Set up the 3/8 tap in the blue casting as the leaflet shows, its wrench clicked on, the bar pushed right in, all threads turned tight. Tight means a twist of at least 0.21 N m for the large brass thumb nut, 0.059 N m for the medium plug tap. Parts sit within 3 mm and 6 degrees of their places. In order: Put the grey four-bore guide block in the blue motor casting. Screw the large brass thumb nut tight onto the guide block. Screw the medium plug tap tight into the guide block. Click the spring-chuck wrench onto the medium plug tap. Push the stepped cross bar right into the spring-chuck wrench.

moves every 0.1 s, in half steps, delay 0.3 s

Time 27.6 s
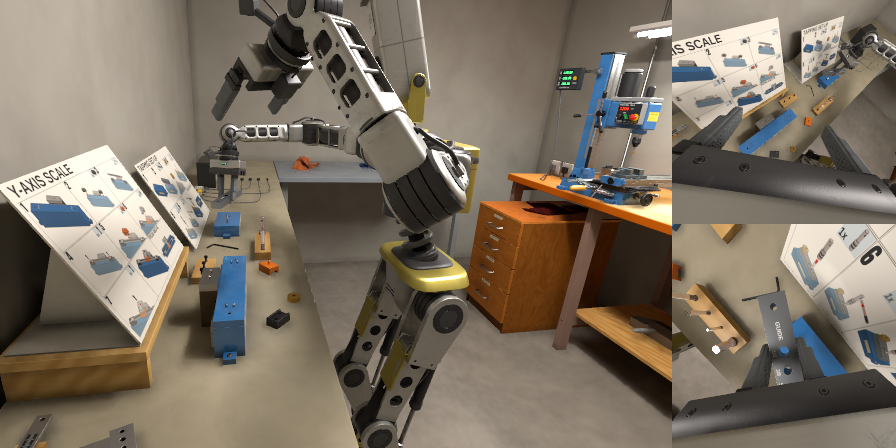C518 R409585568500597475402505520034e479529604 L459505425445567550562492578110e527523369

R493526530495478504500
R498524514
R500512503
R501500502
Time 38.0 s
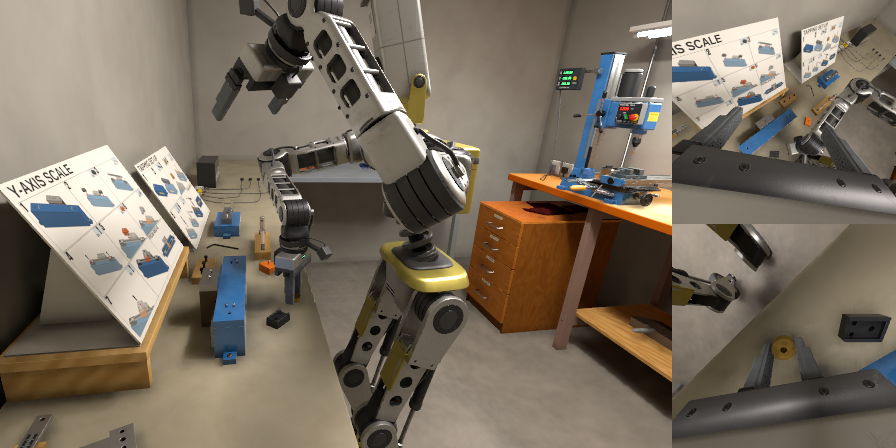C518 R478615460500600500471500404031e456546527 L460505425445567550562492578110e527523369

R500472500
R498446501
R493440510
R485444524498500501500
R467450548489496509500
R448456573479494516500
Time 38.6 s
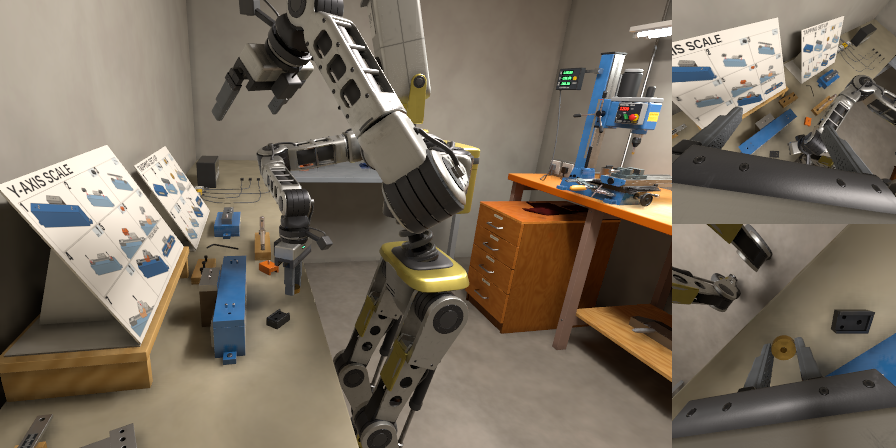C518 R478608460500600500471500404031e455543527 L460505425445567550562492578110e527523369

R436462587475492524500
R431470594478492530500
R429476598488492527500
R430476602499490521500
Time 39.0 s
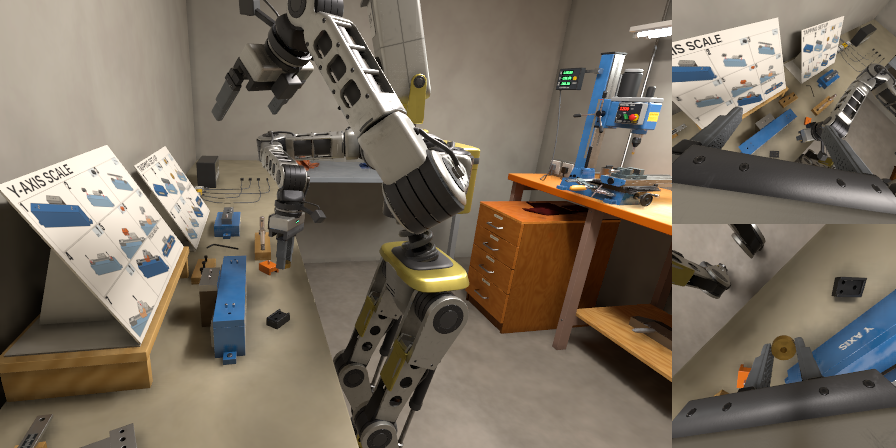C518 R469597472491599489474487404031e452536543 L460505425445567550562492578110e527523369

R432480605509490515500
R433484607514490512500
R433486607516490508500
R433488607518492507500e551482577
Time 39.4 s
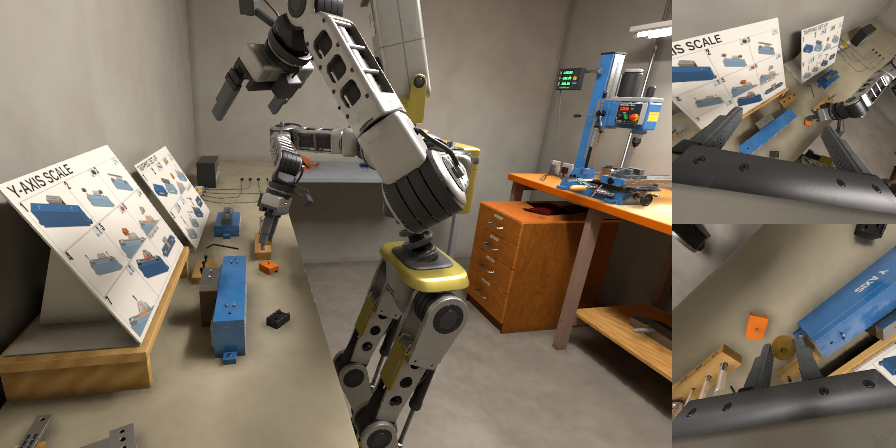C518 R453591494474594480485476404031e457531573 L460505425445567550562492578110e527523369

R433492607518490507500e550484562
R433496607518490507500e551492559
R433500607516490505500
R434502608516490501500
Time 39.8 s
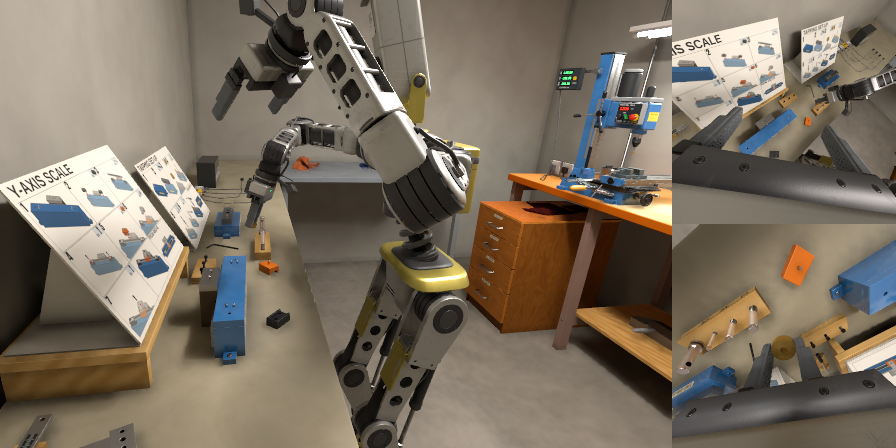C518 R439588518469595490494487401031e468527593 L460505425445567550562492578110e527523369

R439506607515490486500
R442506605510490470500
R447506601505490461500
R452506595502492460500
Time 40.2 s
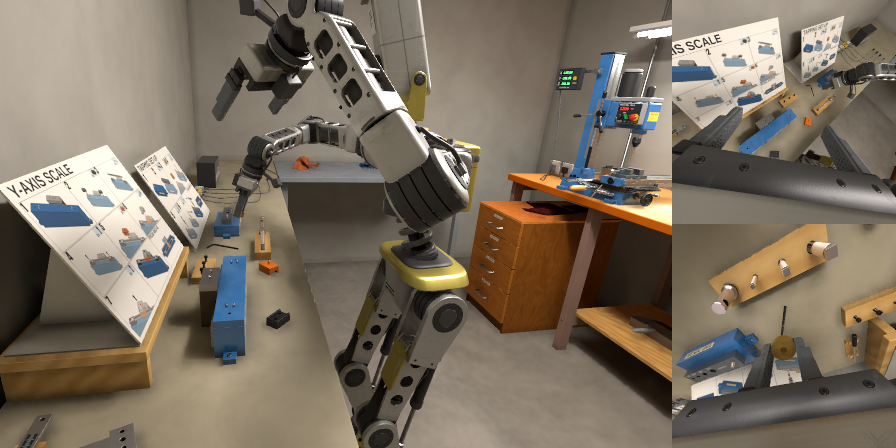C518 R424589542469595498501499400031e478527603 L460505425445567550562492578110e528523369

R458510577501494472500
R465516557500496487500
R478522534
R491526517501498502500
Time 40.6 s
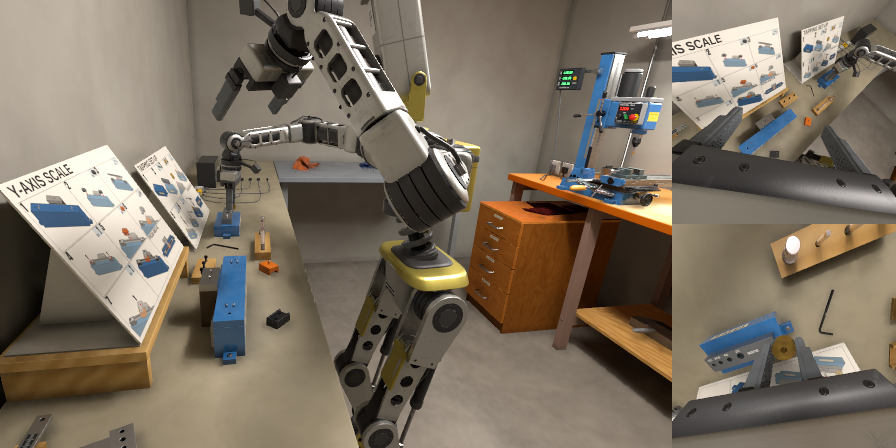C518 R413590564497600500508500400031e477527602 L460505425445567550562492578110e528523369

R496516505
hold
R500500500
hold
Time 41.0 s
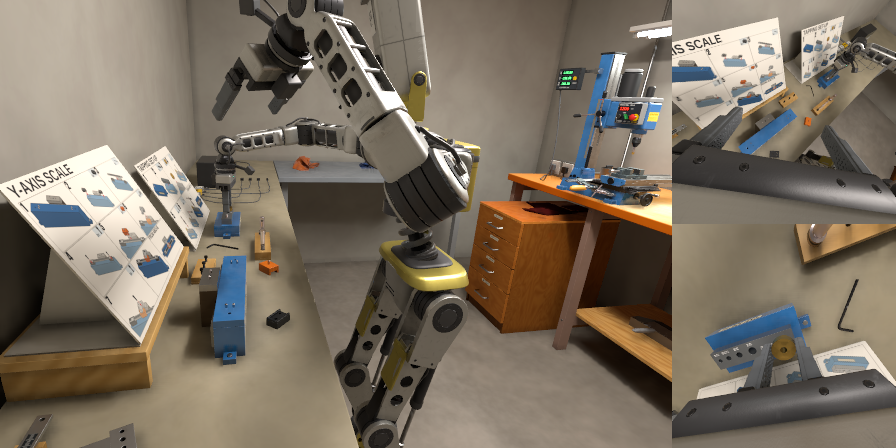C518 R409595571500600500510500400031e474529600 L460505425445567550562492578110e528523369

hold
R499502498
R496506498
R496508498
R496508498
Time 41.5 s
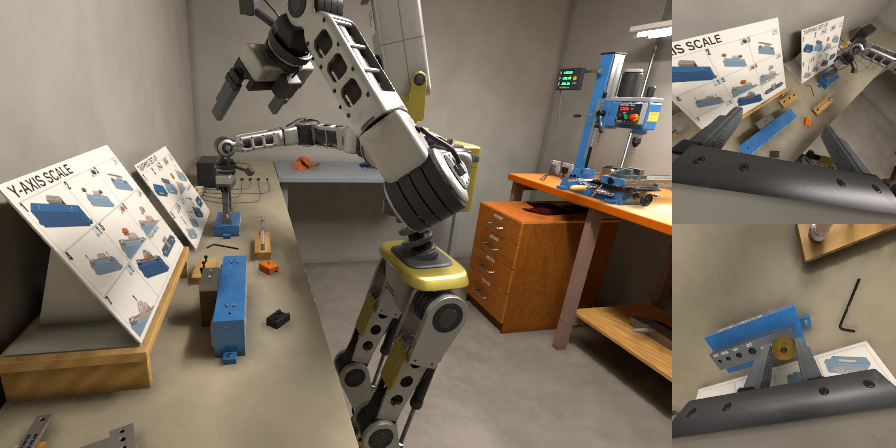C518 R409595571500600500510500400031e474529600 L460505425445567550562492578110e528523369

R497508500
R500510500
R502510499e496496498
R500510500
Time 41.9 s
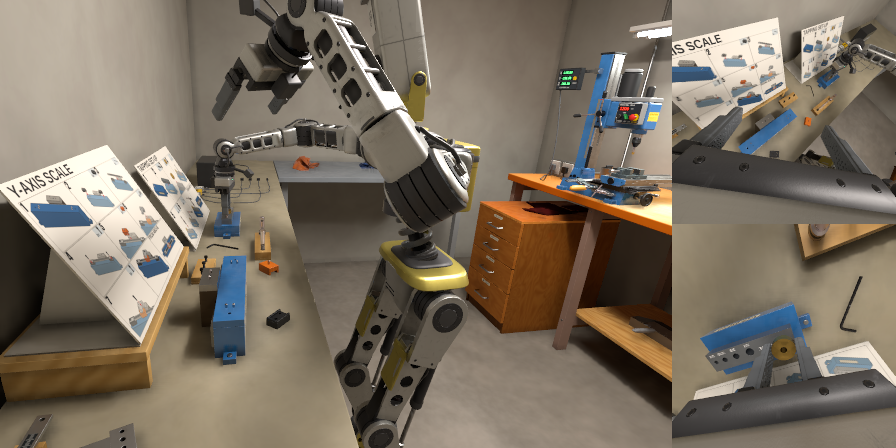C518 R408597570500600500510500400031e473529599 L460505425445567550562492578110e528523369

R500512500
R501514502
R500500500
hold
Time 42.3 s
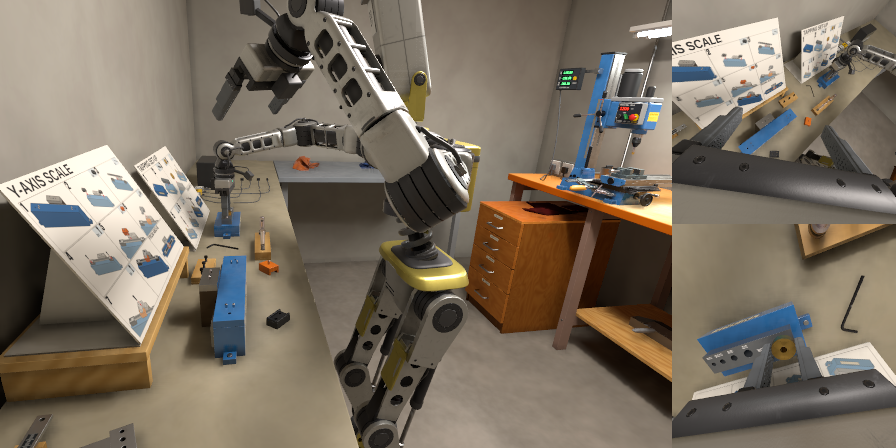C518 R408598570500600500510500400031e473529598 L460505425445567550562492578110e528523369

hold
hold
hold
hold
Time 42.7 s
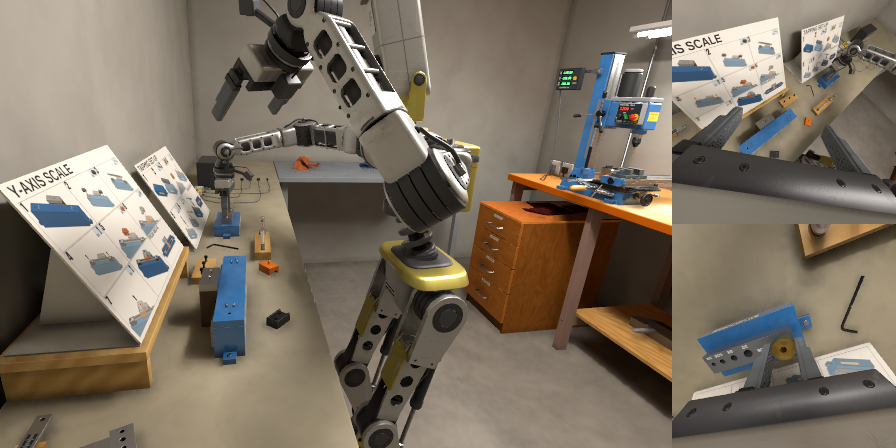C518 R408598570500600500510500400031e473529598 L460505425445567550562492578110e528523369

R501500502500532500500
R501500502500566500500
R501500502500592500500
R500500500499608498500
R500500500499616498500
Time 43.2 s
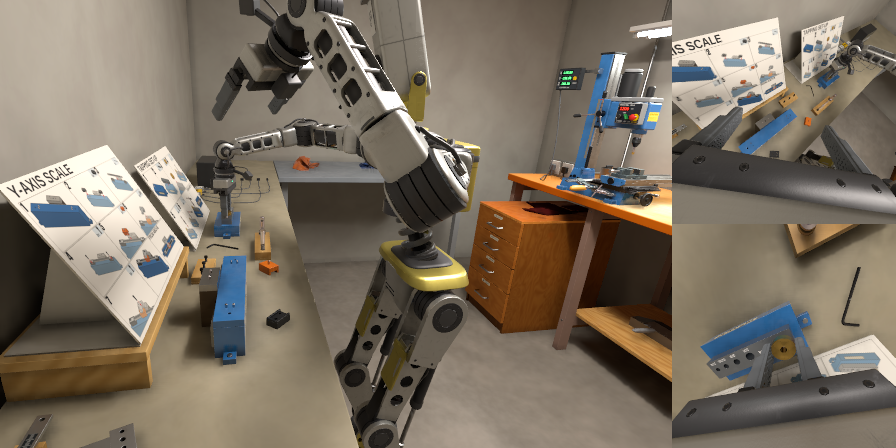C518 R408598570500600500493500400031e473529598 L460505425445567550562492578110e528523369

R500500500500618500500e497494500
R500500500500618500500
R500500500500618500500
R499502498500618500500
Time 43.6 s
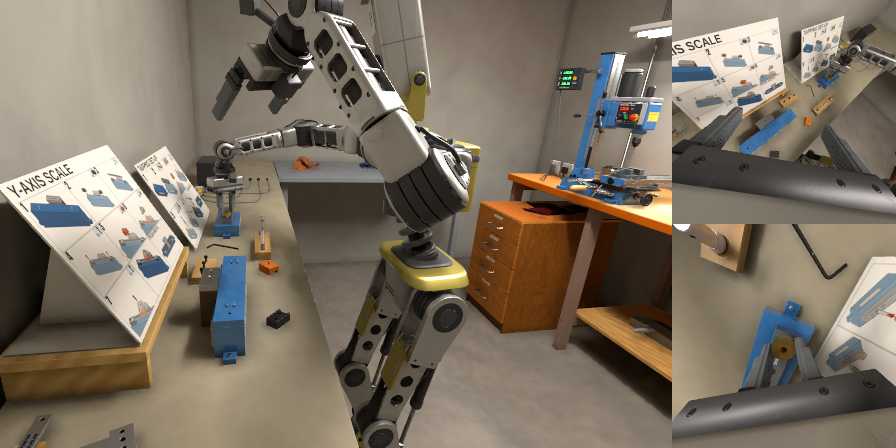C518 R408598570500600500422500437030e473530598 L460505425445567550562492578110e528523369

R499502498500618500500
R499502498500618500500
R499502498500618500500e497494500
R499502498500618500500
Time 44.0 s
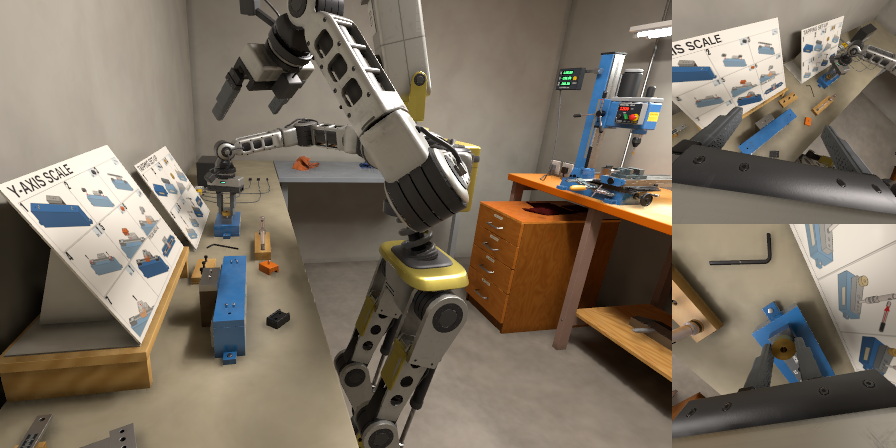C518 R409598571500600500402500522030e473529599 L460505425445567550562492578110e528523369

R496502498500618500500
R496502498498618501500
R496502498498618501500
R496502498500618500500
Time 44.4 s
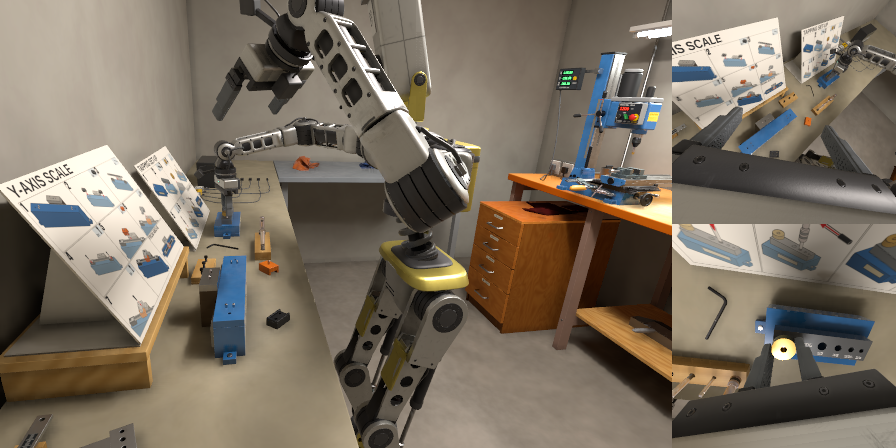C518 R409599570500600500456500590030e473528599 L460505425445567550562492578110e528523369

R496502501500618500500e497494500
R496502501500618500500
R496502501500620500500
R496502501501620502500
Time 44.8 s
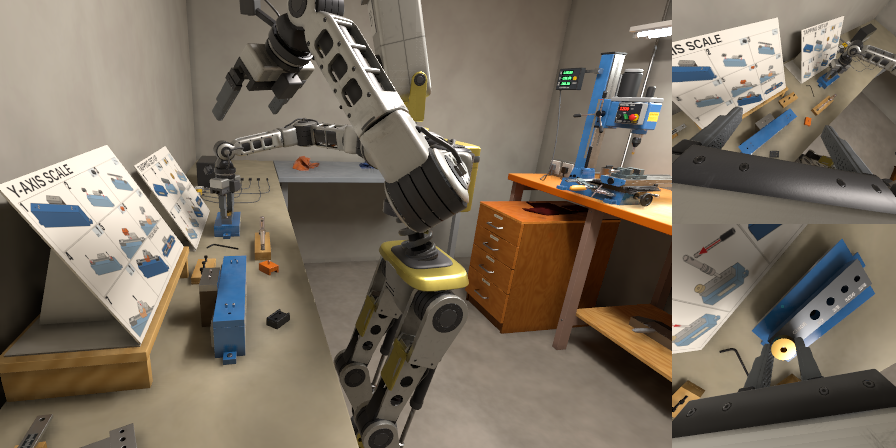C518 R409599570501600500543500590030e473529598 L460505425445567550562492578110e528523369

R497502502501618502500
R497502502500618500500
R497502502500616500500e497496500
R497502502500600500500
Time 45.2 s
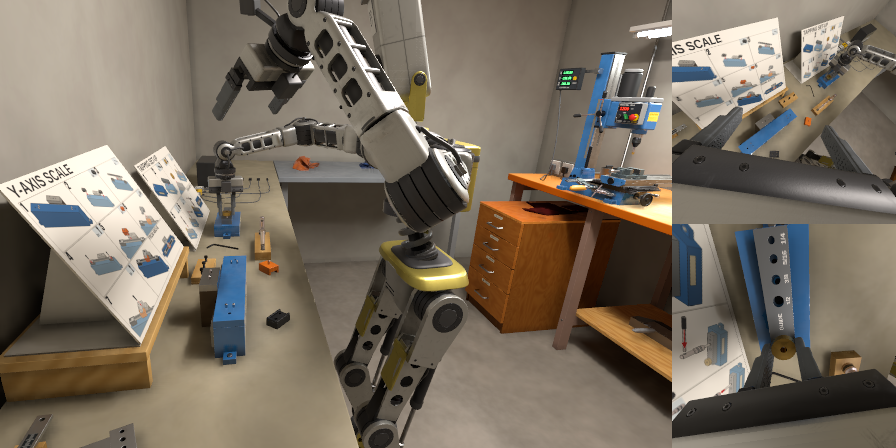C518 R409599570500600500598500522030e473528598 L460505425445567550562492578110e528523369

R497502502500578500500
R500502503500544500500
hold
R500500503500502500500
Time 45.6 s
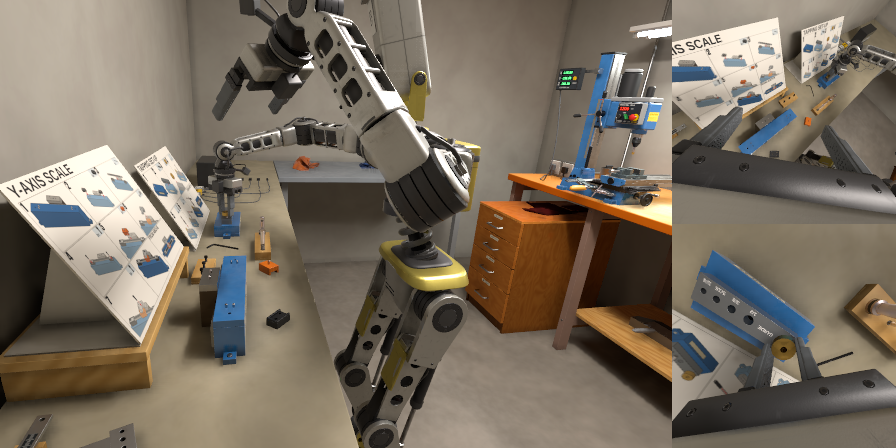C518 R408599570500600500584500445030e473528598 L460505425445567550562492578110e528523369

hold
R500502503500496500510
R500502503500468500500
R498502501500436500500
R499500498500410500500
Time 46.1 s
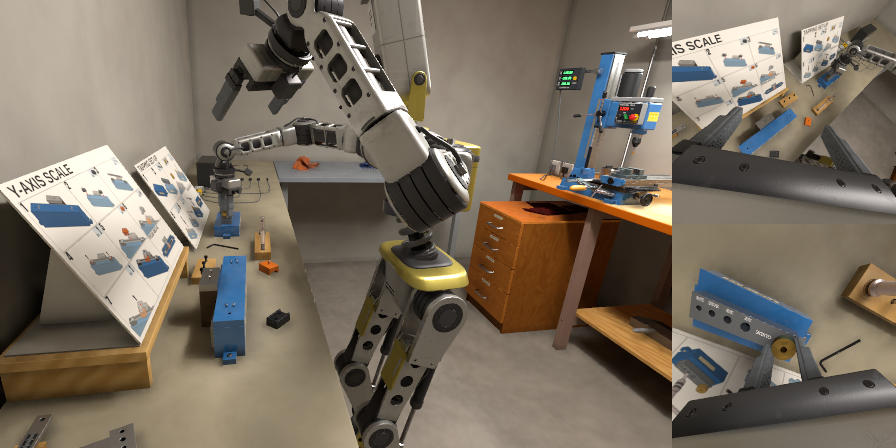C518 R408599570500600500576500435030e473528598 L460505425445567550562492578110e528523369

R502498499500392500500e498496501
R502500499500384500500
R500500500500382500500
R500500500500382500500
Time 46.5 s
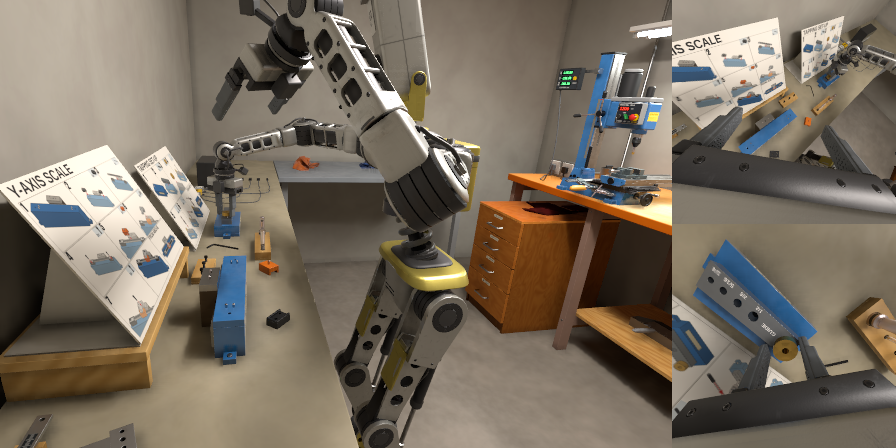C518 R408599570500600500596500473040e473529598 L460505425445567550562492578110e528523369

R500500500500382500500
R500500500501382502500
R500500500498382501500e501496502
R500500500500382500500
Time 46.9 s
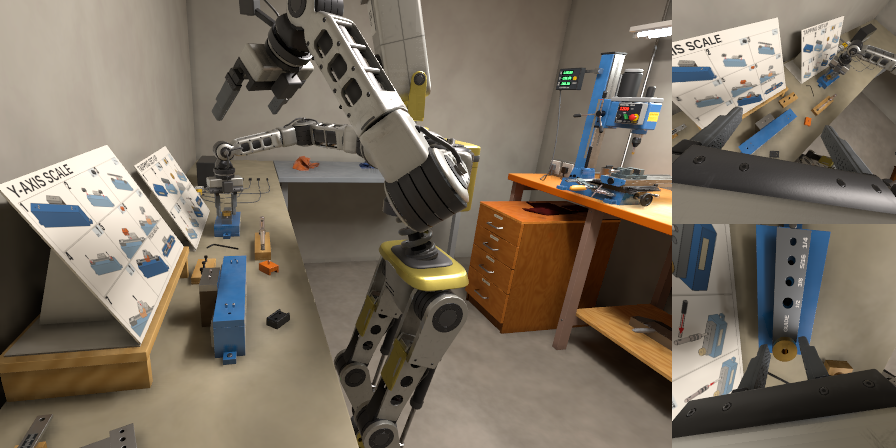C518 R408599570500600500581500558040e473529598 L460505425445567550562492578110e528523369

R500500500500382500500
R500500500500382500500
R498500501498382501500
R500500500500382500500
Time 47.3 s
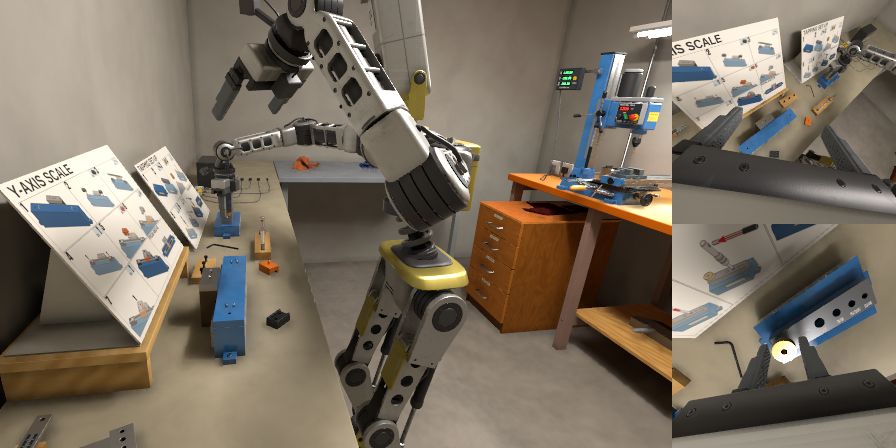C518 R408599570500600500505500600040e473528598 L460505425445567550562492578110e528522369

R500500500500382500500e497494500
R500500500500382500500
R500500500500382500500
R500500500500382500500
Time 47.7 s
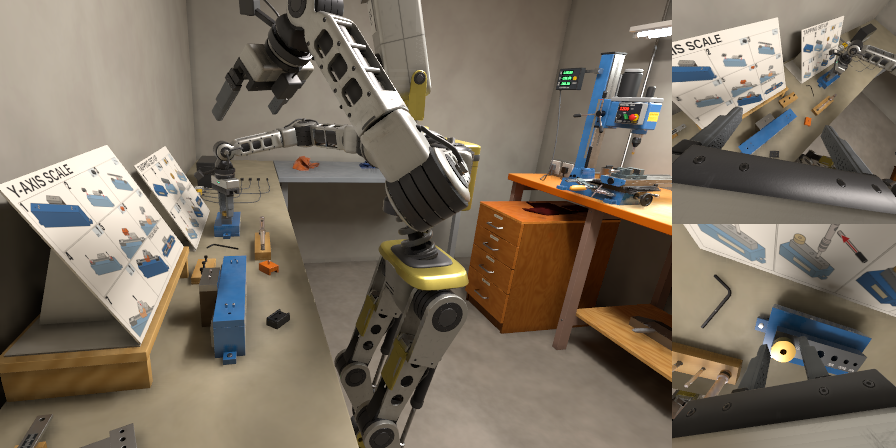C518 R408599570500600500425500566040e473529598 L460505425445567550562492578110e528523369

R500500500498382501500
R500500500500382500500
R500500500500382500500
R500500500500382500500e500498500
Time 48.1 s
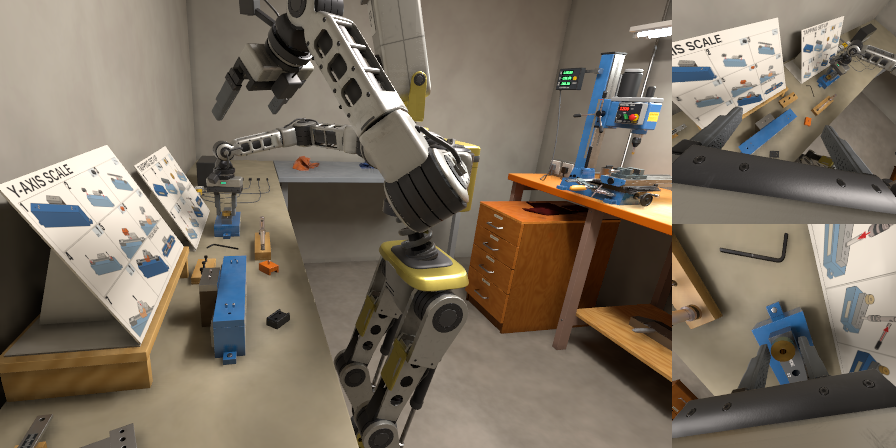C518 R408599570500600500402500482040e473529598 L460505425445567550562492578110e528523369

R501500502500386500500
R500500500500402500500
R500500500500428500460
R500500500500486500500
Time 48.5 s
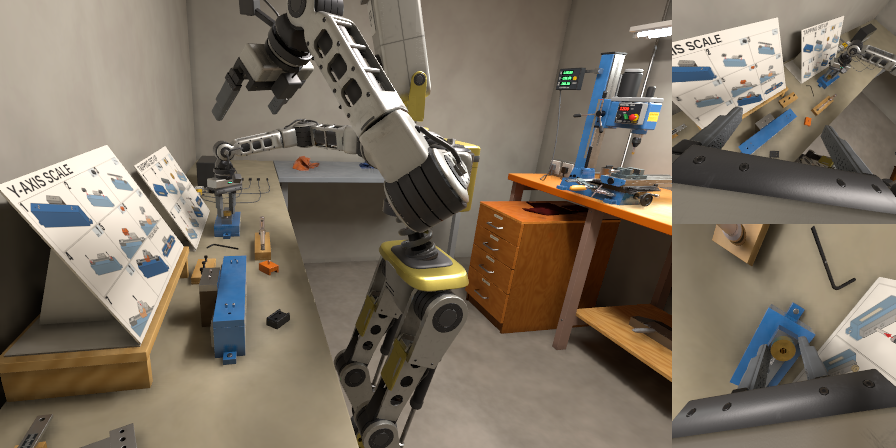C518 R408599570500600500453500412040e473529598 L460505425445567550562492578110e528523369

R500500500500548500500
R500500500500588500500e497492500
R500500500500610500500
R500500500500616500500
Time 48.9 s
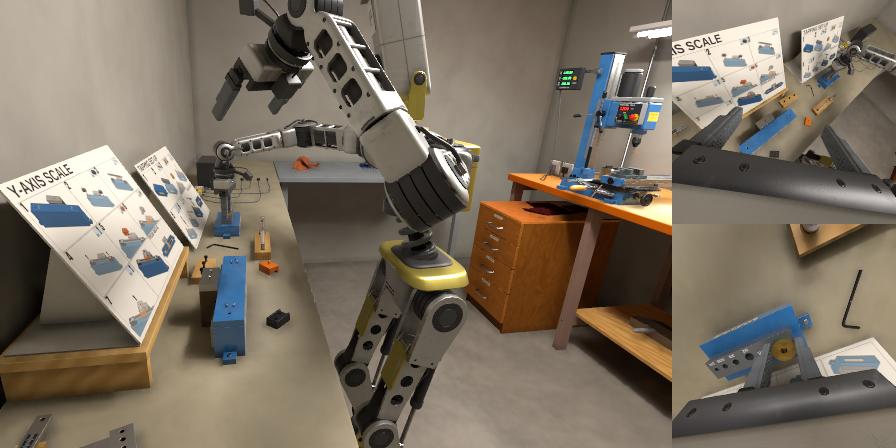C518 R408599570500600500499500400031e473530598 L460505425445567550562492578110e528523369

R500500500500618500500
R500500500500618500500
R499500498500618500500
R499500498500618500500
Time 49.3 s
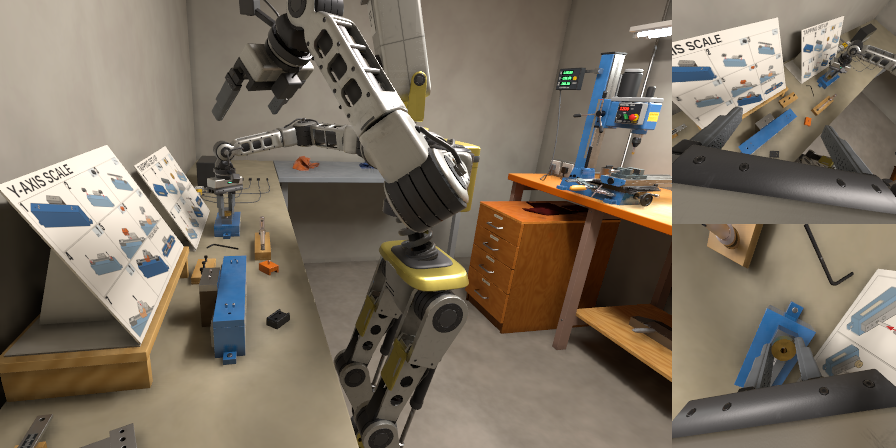C518 R408599570500600500430500429031e473529598 L460505425445567550562492578110e528523369

R499500498500618500500e496496498
R499500498500618500500
R497500500500618500500
R497500500500618500500
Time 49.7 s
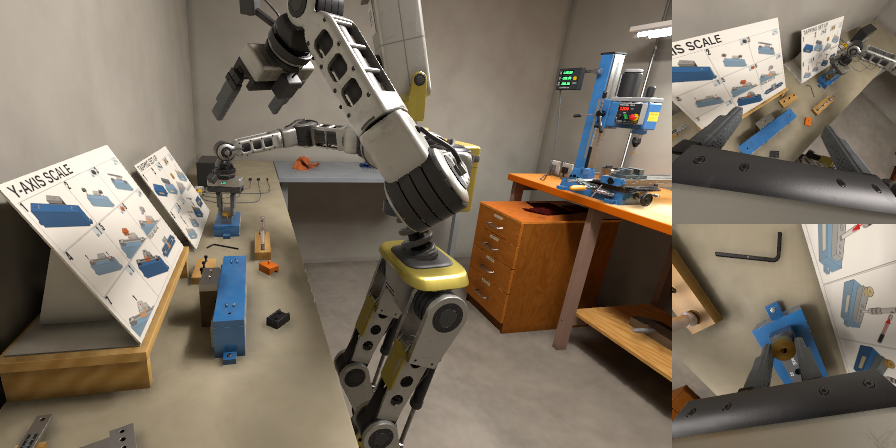C518 R408599570500600500401500511031e473529599 L460505425445567550562492578110e528523369

R497500500500618500500
R497500500500618500500e497492500
R497500500500618500500
R496500501500618500500
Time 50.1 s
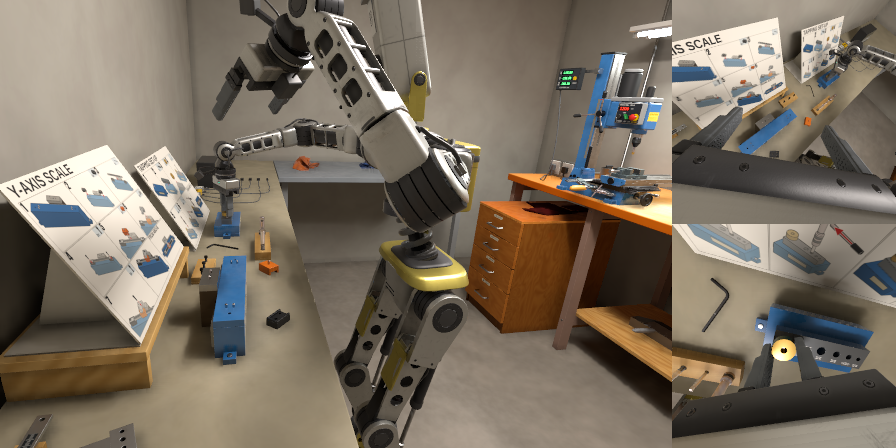C518 R409599570500600500447500585031e473529598 L460505425445567550562492578110e528523369

R496500501500618500500
R496500501501618502500
R497500502501618502500
R497500502500620500500e498494501
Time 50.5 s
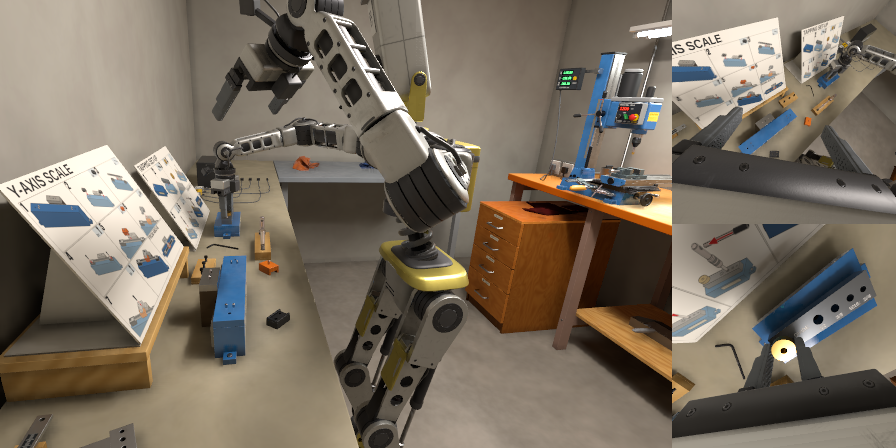C518 R409599570501600500533500594030e473528598 L460505425445567550562492578110e528523369

R497500502500620500500
R498500501500618500500
R498500501500614500500
R498500501502600499500
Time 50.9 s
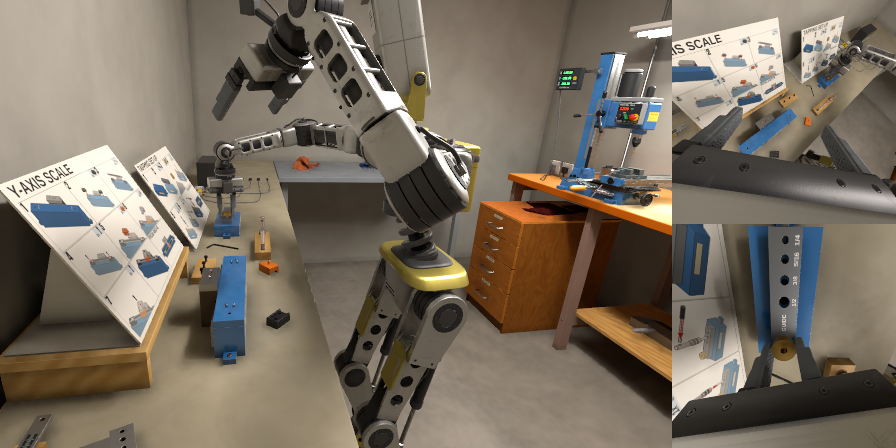C518 R408599570500600499594500533030e473528598 L460505425445567550562492578110e528523369

R498500501502580499500
R498500501500546500500
hold
hold
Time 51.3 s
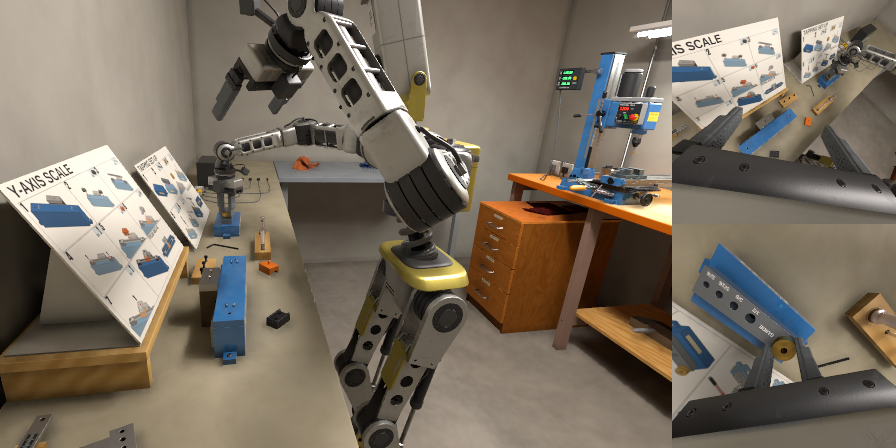C518 R408599570500600500588500452030e473528598 L460505425445567550562492578110e528523369

hold
R498500501500468500510
R498500501500432500500
R498500501500406500500e497496500
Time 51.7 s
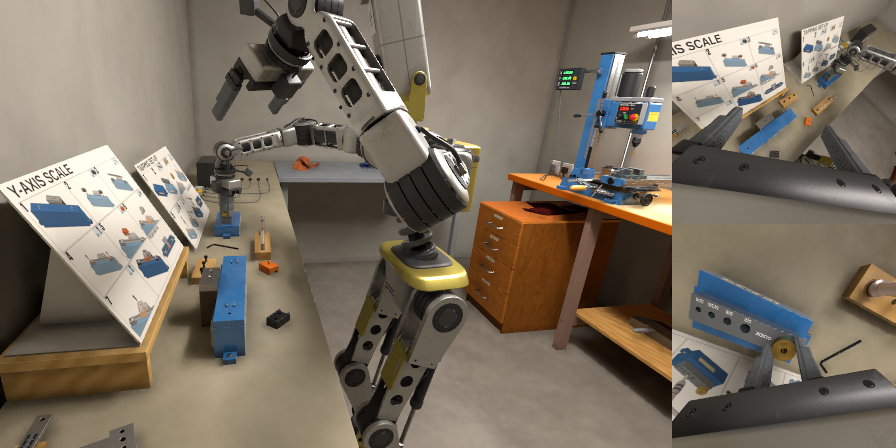C518 R408599570500600500576500435030e473528598 L460505425445567550562492578110e528523369

R500502500500390500500
R500500500500384500500
R501500502500382500500
R500500500500382500500
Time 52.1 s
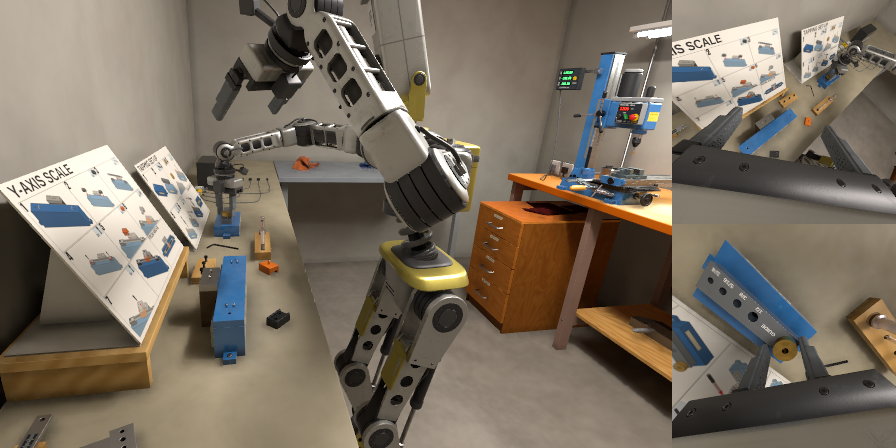C518 R408599570500600500596500474040e473528598 L460505425445567550562492578110e528523369

R500500500500382500500e501496502
R500500500500382500500
R500500500500382500500
R500500500498382501500
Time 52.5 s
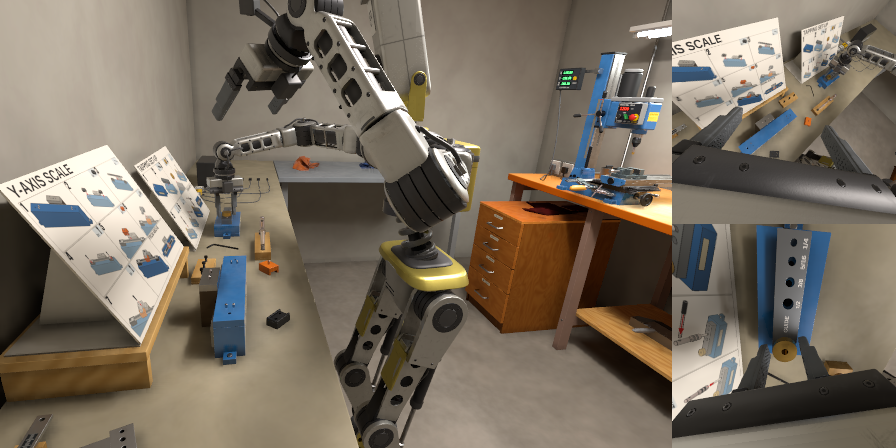C518 R408599570500600500581500559040e473529598 L460505425445567550562492578110e528523369

R500500500498382501500
R500500500501382502500
R500500500501382502500e501498502
R500500500500384500500
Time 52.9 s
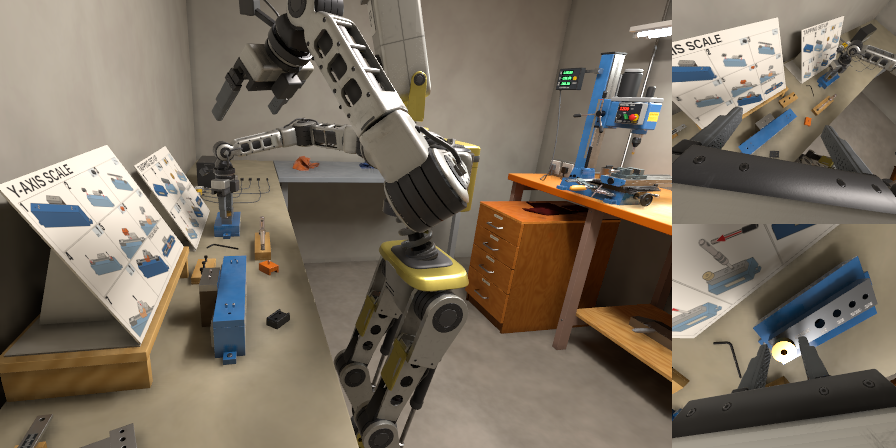C518 R408599570500600500504500600040e473529598 L460505425445567550562492578110e528523369

R500500500500384500500
R500500500500382500500
R500500500500382500500e497494500
R500500500500382500500
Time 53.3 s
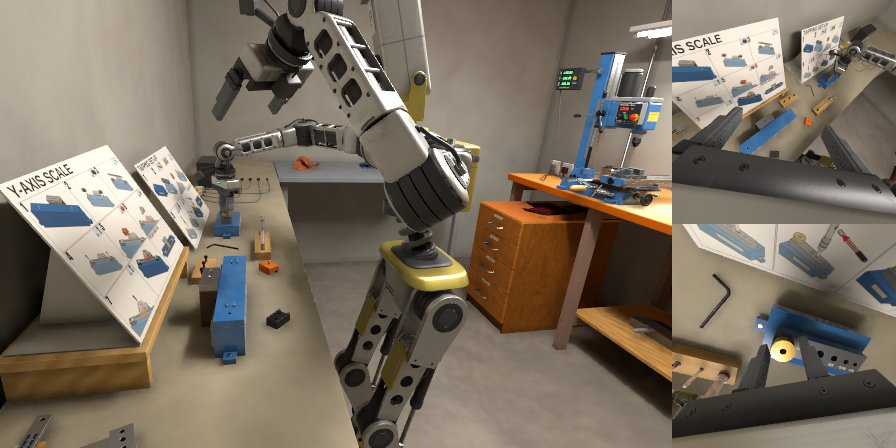C518 R408599570500600500425500566040e473529598 L460505425445567550562492578110e528523369

R499500498500382500500
R500500500500382500500
R500500500500382500500
R500500500500382500500
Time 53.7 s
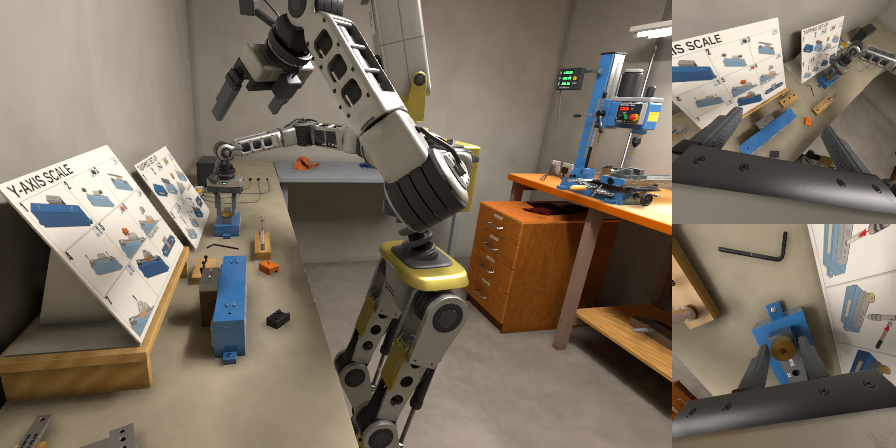C518 R408599570500600500402500482040e473529598 L460505425445567550562492578110e528523369

R500500500500386500500
R500500500500400500500
R500500500500426500460e500494500
R500500500500488500500
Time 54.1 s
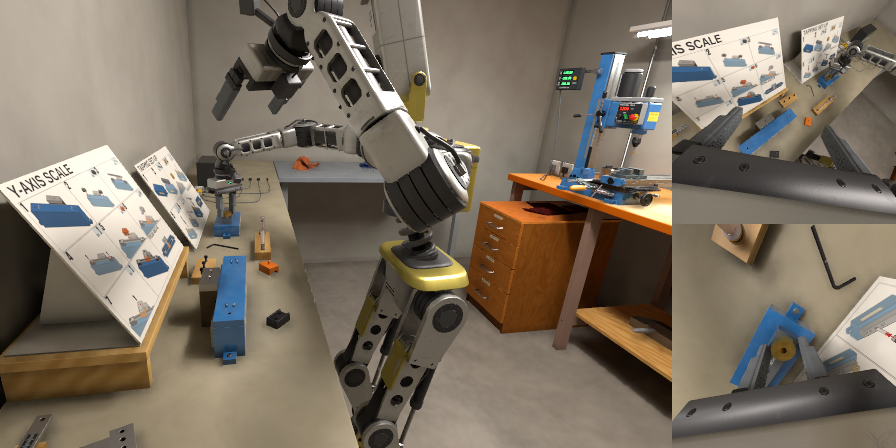C518 R408599570500600500453500412040e473530598 L460505425445567550562492578110e528523369

R500500500500548500500
R500500500500588500500
R500500500500610500500
R500500500500616500500
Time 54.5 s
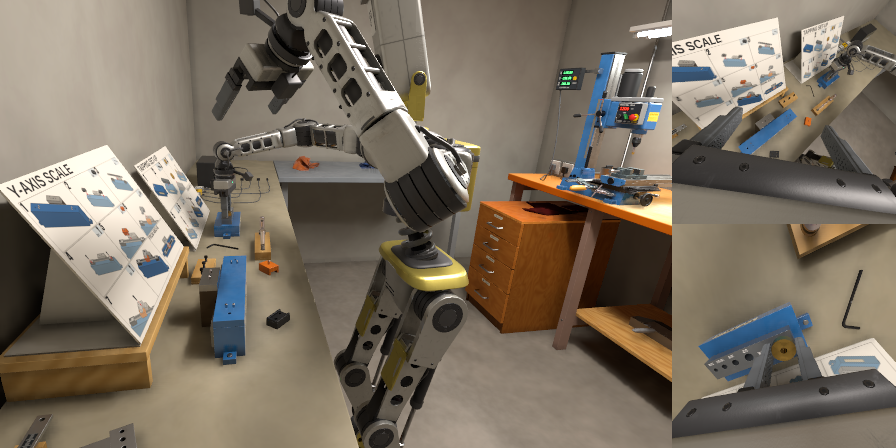C518 R408599570500600500499500400031e473529598 L460505425445567550562492578110e528523369

R500500500500618500500
R500500500500618500500e497492500
R499500498500618500500
R499500498500618500500
